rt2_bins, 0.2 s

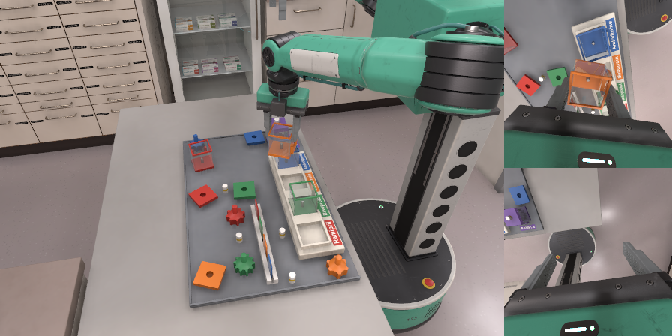R 416 -269 316, 0 0 -100, 0 -100 0, 110. L 512 169 170, 1 0 -100, -88 48 -1, 55. Base. Camera 709 896 716, -12 -74 -66, -98 19 -3

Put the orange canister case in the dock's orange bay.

0 128 128 128 128 128 128 0 117 147 109 127 129 185 148 128 128 128
